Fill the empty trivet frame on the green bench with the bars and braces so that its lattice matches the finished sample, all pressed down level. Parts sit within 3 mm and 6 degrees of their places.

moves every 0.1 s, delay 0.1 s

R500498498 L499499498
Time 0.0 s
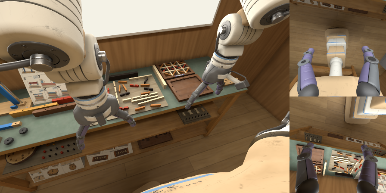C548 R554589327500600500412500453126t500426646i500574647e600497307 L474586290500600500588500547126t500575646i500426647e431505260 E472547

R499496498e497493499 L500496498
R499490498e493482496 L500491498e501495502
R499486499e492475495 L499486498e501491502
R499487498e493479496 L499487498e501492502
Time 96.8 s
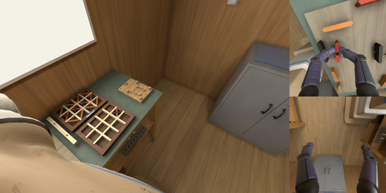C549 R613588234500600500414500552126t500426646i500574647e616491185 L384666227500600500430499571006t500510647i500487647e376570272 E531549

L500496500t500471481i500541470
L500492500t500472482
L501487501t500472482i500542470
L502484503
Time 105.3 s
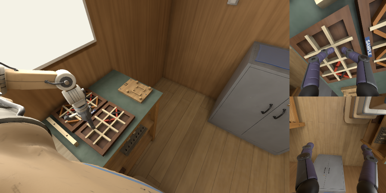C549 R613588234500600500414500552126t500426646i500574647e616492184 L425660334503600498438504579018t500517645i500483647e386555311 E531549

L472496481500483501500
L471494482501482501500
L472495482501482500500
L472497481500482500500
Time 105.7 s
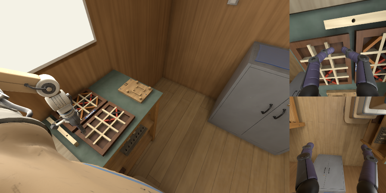C549 R613588234500600500414500552126t500426646i500574647e616492184 L413658327502600499420503559018t500517646i500483647e381544308 E531549

L471498481500482500500
L472499482500483501500
L472499482500483501500
L471499482500482500500
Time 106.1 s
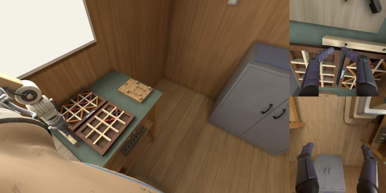C549 R613588234500600500414500552126t500426646i500574647e616492185 L400658319502600499407502536018t500517646i500483647e380536306 E531549

L472500482501482500500
L472502481501482501500
L472502481500482501500
L472500482500483501500
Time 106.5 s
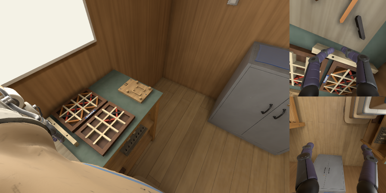C549 R613588234500600500414500552126t500426646i500574647e616492185 L388659311501600500400501509018t500517646i500483647e380533305 E531549

L474500482500484501500
L475501484500485501500
L481502487500488500500
L485501490500490500500
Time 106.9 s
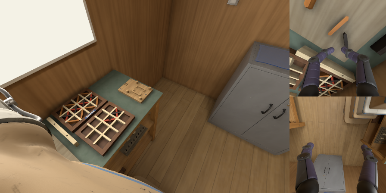C549 R613588234500600500414500552126t500426646i500574647e616492185 L377660304500600500401500485018t500517646i500483647e379534304 E531549

L491500493500494500500
L495500495500497500500
L498500497
hold
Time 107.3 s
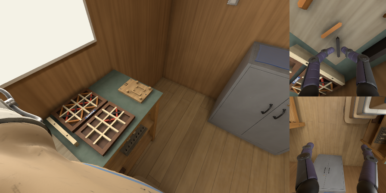C549 R613588234500600500414500552126t500426646i500574647e616492185 L373661302500600500403500477018t500517646i500483647e379535304 E531549

hold
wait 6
L501502497
L502505495
L501508496500499501500
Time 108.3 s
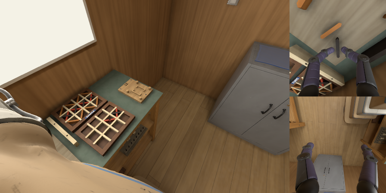C549 R613588234500600500414500552126t500426646i500574647e616492185 L374662302501600500403500477018t500517646i500483647e379536304 E531549

L500509498t500494500i500506500
L500507499
L500503499t500494500i500506500
Lt500494500i500506500
